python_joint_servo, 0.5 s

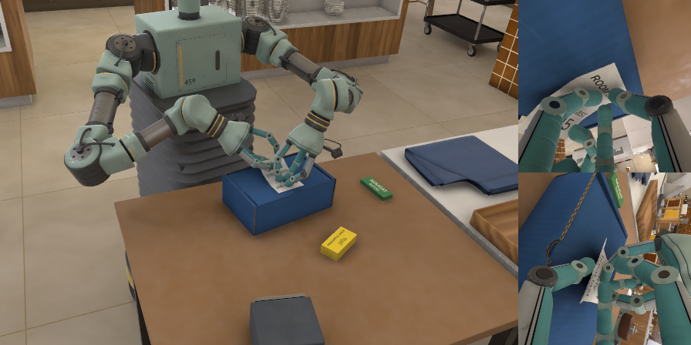R joints 61 37 -64 133 62 -74 96, 485 3 126, 55 67 -50, 71 -5 71, 26, tips 0 -21 147, 18 11 146, -18 11 147. L joints 73 20 -56 86 -129 108 29, 552 3 106, 0 -50 -87, 100 6 -3, 10, tips 0 14 147, 9 -6 145, -12 -7 146. Torso joints 265. Base. Camera 1369 -632 815, -69 47 -56, 54 84 4
right.servo_j([1.064, 0.649, -1.108, 2.323, 1.080, -1.284, 1.670])
right.gripper.move(0.026)
right.move_thumb(0.000, -0.021, 0.147)
right.move_index(0.018, 0.011, 0.146)
right.move_middle(-0.018, 0.011, 0.147)
left.servo_j([1.277, 0.353, -0.984, 1.494, -2.243, 1.892, 0.503])
left.gripper.move(0.010)
left.move_thumb(0.000, 0.014, 0.147)
left.move_index(0.009, -0.006, 0.145)
left.move_middle(-0.012, -0.007, 0.146)
torso.move(0.265)
base.move(0.000, 0.000, 0.000)

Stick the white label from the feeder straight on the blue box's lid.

right.servo_j([1.062, 0.649, -1.109, 2.336, 1.077, -1.294, 1.683])
left.servo_j([1.270, 0.348, -0.990, 1.488, -2.244, 1.891, 0.503])
left.gripper.move(0.015)
left.move_thumb(0.000, 0.014, 0.146)
left.move_index(0.016, -0.008, 0.149)
left.move_middle(-0.013, -0.007, 0.146)
